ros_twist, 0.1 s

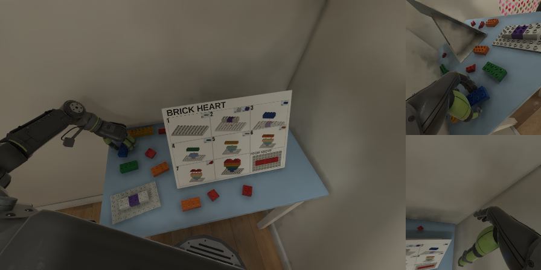R 585 -109 549, -1 0 -100, 100 0 -1, 96, tips 15 -12 123, 21 106 124, 4 106 125, -13 107 122, -28 104 102. L 400 438 19, 1 0 -100, -25 97 0, 39, tips 15 -20 124, 24 -74 125, 6 -74 125, -10 -40 66, -22 -39 59. Base. Camera 95 21 651, 58 15 -80, 25 -97 0

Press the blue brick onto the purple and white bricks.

right_twist: {linear: {x: 0.000, y: 0.000, z: 0.000}, angular: {x: 0.00, y: 0.00, z: 0.00}}
right_gripper: {position: 0.096}
right_thumb: {thumb_x: 0.000, thumb_y: 0.000, thumb_z: 0.000}
right_index: {index_x: 0.000, index_y: 0.000, index_z: 0.000}
right_middle: {middle_x: 0.000, middle_y: 0.000, middle_z: 0.000}
right_ring: {ring_x: 0.000, ring_y: 0.000, ring_z: 0.000}
right_little: {little_x: 0.000, little_y: 0.000, little_z: 0.000}
left_twist: {linear: {x: 0.000, y: 0.000, z: 0.000}, angular: {x: 0.00, y: 0.00, z: 0.00}}
left_gripper: {position: 0.040}
left_thumb: {thumb_x: 0.001, thumb_y: -0.024, thumb_z: 0.000}
left_index: {index_x: 0.000, index_y: 0.022, index_z: 0.000}
left_middle: {middle_x: 0.000, middle_y: 0.025, middle_z: -0.001}
left_ring: {ring_x: 0.000, ring_y: 0.000, ring_z: 0.000}
left_little: {little_x: 0.000, little_y: 0.000, little_z: 0.000}
cmd_vel: {linear: {x: 0.000, y: 0.000}, angular: {z: 0.00}}
